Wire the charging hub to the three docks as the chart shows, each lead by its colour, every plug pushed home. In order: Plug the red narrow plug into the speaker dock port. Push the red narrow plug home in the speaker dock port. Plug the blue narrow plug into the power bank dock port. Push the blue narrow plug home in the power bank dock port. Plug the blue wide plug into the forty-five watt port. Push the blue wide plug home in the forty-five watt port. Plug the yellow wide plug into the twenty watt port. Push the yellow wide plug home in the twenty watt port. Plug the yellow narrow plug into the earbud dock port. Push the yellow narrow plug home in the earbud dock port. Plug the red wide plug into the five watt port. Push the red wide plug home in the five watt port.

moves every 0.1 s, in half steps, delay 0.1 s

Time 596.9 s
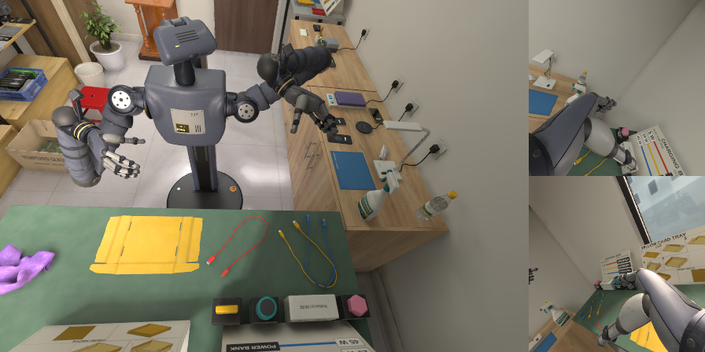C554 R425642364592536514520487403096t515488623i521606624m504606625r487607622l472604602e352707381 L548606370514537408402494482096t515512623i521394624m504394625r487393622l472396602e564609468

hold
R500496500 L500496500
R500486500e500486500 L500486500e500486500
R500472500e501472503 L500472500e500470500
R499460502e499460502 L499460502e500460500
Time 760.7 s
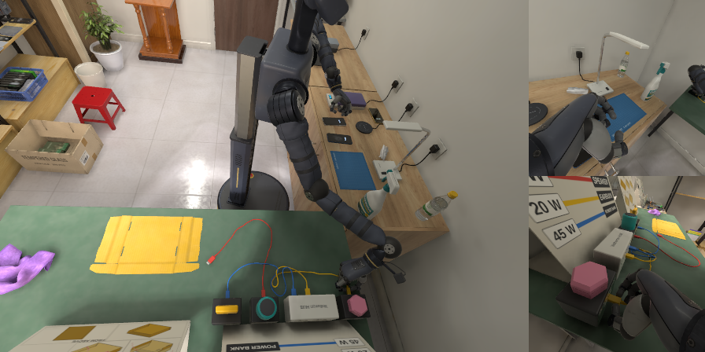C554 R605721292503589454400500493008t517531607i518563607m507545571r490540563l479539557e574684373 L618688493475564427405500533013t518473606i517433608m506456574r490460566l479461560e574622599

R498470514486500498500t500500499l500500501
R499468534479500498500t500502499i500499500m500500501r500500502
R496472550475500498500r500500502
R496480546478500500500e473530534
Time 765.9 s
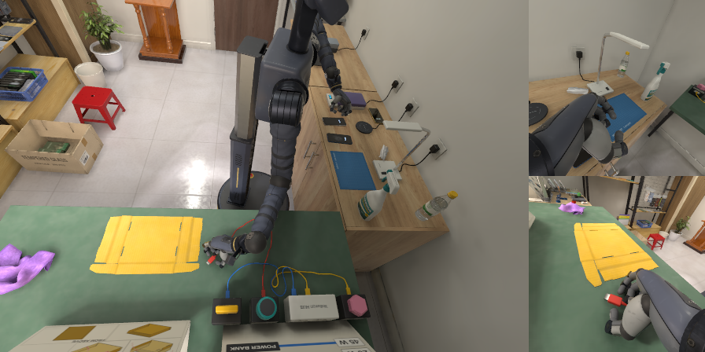C554 R482729315472589464421500561016t518525606i517568608m506543574r490540566l478539560e543702391 L618688493475564427405500532013t518473606i517433608m506456574r490460566l479461560e574622599

Ri500495500
Ri500495500
Rt499502500
Rt499503500i500496500
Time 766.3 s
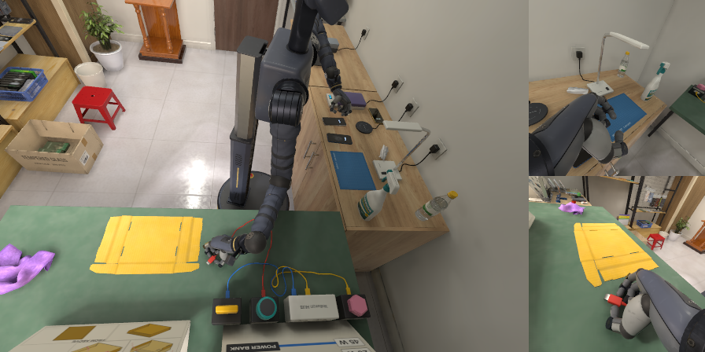C554 R482729315472589464421500561009t518529606i518562607m506543574r490540566l478539560e543702391 L618688493475564427405500533013t518473606i517433607m506456574r490460566l479461560e574622599

Rt499504500i500496500
Rt499502500i500500501
Rt500506498i501494497m500500499r500500499l501500499
Rt501514493i503487492m500500497r500500497l501500497
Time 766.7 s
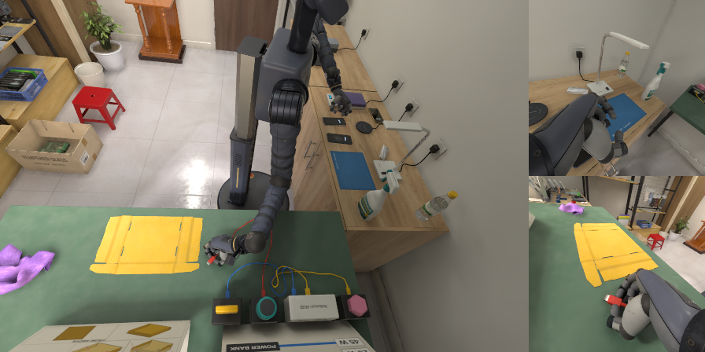C554 R482729315472589464421500561005t518531606i518559608m506543574r490540566l478539560e543702391 L618688493475564427405500533013t518473606i517433608m506456574r490460566l479461560e574622599

Rt502519490i504482488
Rm500500497r500500497l501500497
Rt502519490i501480487m500500497r500500497l501500498
Rm500500497l500500498
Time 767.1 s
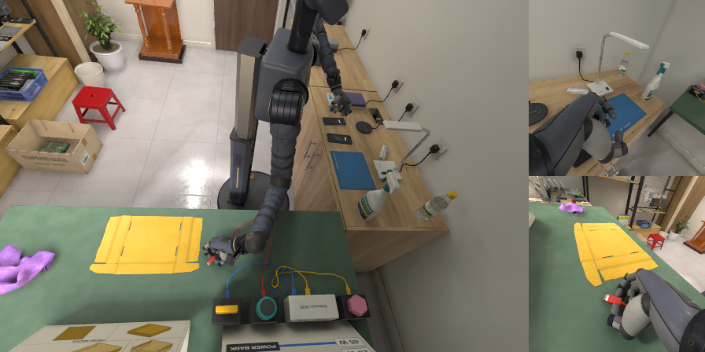C554 R482730315472589464421500561004t518533606i519559608m506543571r490540563l479539557e543702391 L618688493475564427405500533013t518473606i517433608m506456574r490460566l479461560e574622599

Rt502520489m500500497r500500497l500500498
Rm500500497l500500498
Rm500500497r500501497l500501498e477504508
R501506498e445508516
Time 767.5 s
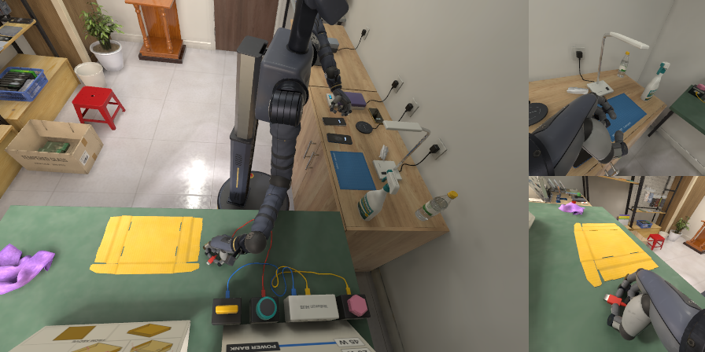C554 R482729315472589464421500561004t518533606i519559608m506544567r490540559l479539554e543702391 L618688493475564427405500532013t518473606i517433608m506456574r490460566l479461560e574622599

Rm500501497r500501498l500501498e425508518
Re419504516
Re417498513
Rm500501499r500501499l500501499e418492509
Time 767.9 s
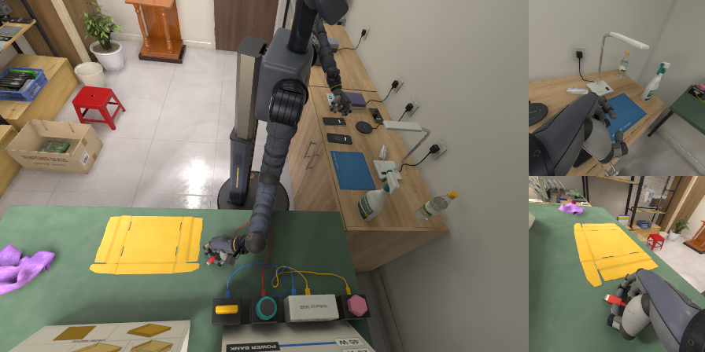C554 R482729315471589464421499561004t518533606i519559608m506544563r490541557l478541552e529703394 L618688493475564427405500533013t518473606i517433608m506456574r490460566l479461560e574622599

Re420486505
Re421482502
Rr499501499e423478498
Re429476494
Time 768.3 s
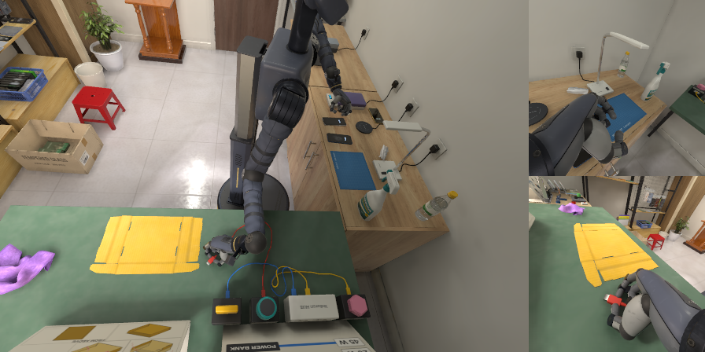C554 R482729315471589464421499561005t518533606i519559608m506545562r490542556l478542551e512701395 L618688493475564427405500533013t518473606i517433608m506456574r490460566l479461560e574622599

R500502500e454482496
R500494500e481492499
R502482501e492496499
R504468502498496499500t502517491i503483489r500501500
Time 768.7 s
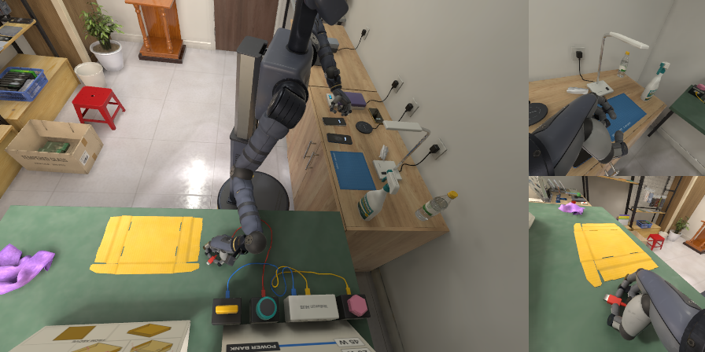C554 R482729315472589464421499561005t518533607i519559608m506545562r490543556l478542551e501697394 L618688493475564427405500533013t518473606i517433608m506456574r490460566l479461560e574622599

R514456508494486504500t501512493i502487492m500500499r500501499l500501499
R526450515488476508500t501509495i502490494
R541454521485470509500
R552464526484466508500t501511495i501488493m500500501l501499501e478494558
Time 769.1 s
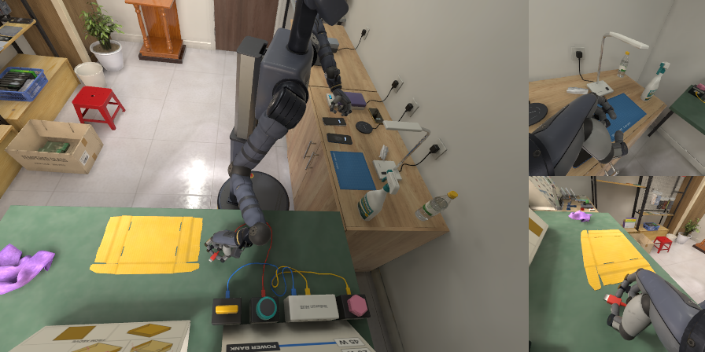C554 R485720316473586457415500553005t519533606i519559608m506545562r490543555l478543550e499696398 L618688493475564427405500533013t518473606i517433607m506456574r490460566l479461560e574622599

R559472531484466508500t501513493i501486491r500500501e477492560
R564476533484468506500t501515492i502484490e482492558
R572480530483468504500t502517490i503483489e485490550
R577484528483466504500t502519489i501481487e479484539
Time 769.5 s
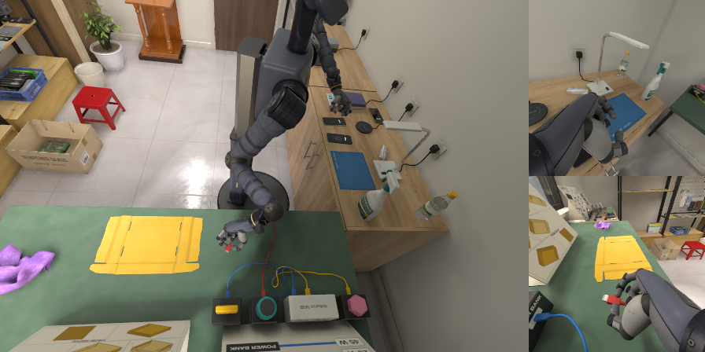C554 R498713322481579441405499530004t519533606i522559608m506545563r490543556l478542551e494695410 L618688493475564427405500533013t518473606i517433608m506456574r490460566l479461560e574622599

R582486526484468502500t502520488i502480486e474484521
R588490524485470500500e484490508
R592492519487472501500e502500501
R594496518491476501500e517510496
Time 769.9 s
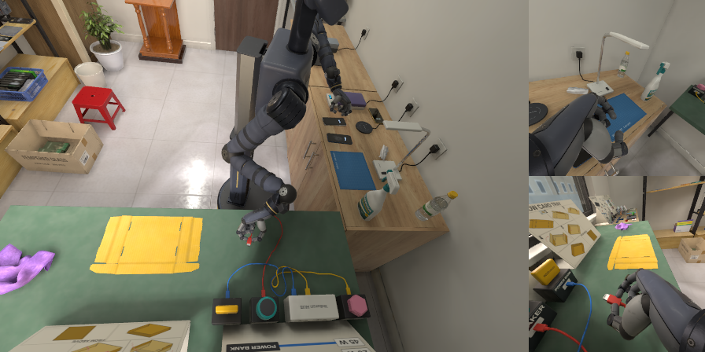C554 R517709327495570429400500506005t519533607i519559608m506545563r490543556l478542551e490692416 L618688493475564427405500533013t518473606i517433608m506456574r490460566l479461560e574622599

R595498516494480500500t502519489i504482487e531518487
R594500513496484498500i504481487e543524481
R596500510500488500500e556530476
R597502506502492501500t501515492i503485491m500500499r500500499l500501499e571530471
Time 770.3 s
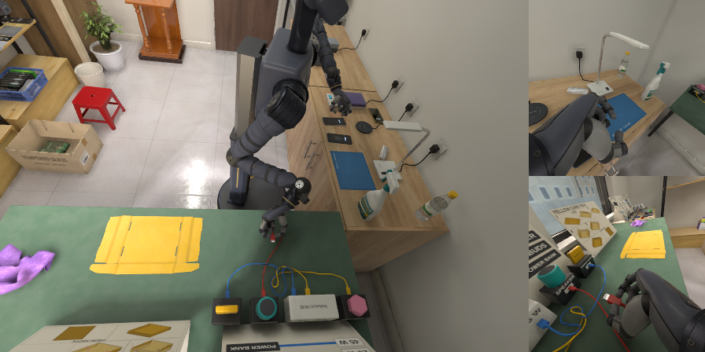C554 R540708331507567426401500490005t519533607i518559608m506545563r490543556l478542551e500698412 L618688493475564427405500532013t518473606i517433608m506456574r490460566l479461560e574622599

R597504497504496500500t500510495i502489494r500501499e581530467
R595506490506498500500t500509495i502490494e590526462
R591510473508502501500e597522456
R583512457511504500500l500499501e599512450
